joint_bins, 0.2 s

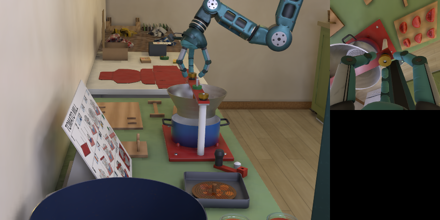R joints -22 6 113 27 -88 143, 399 185 984, 0 0 -100, -40 -92 0, 47, tips 0 -32 152, 27 16 152, -27 16 152. Torso joints 820. Base. Camera -389 1666 1356, 50 -82 -30, -85 -53 2

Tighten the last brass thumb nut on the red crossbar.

134 130 127 143 114 104 84 128 128 128 128 128 128 128 128 128 128 128 128 128
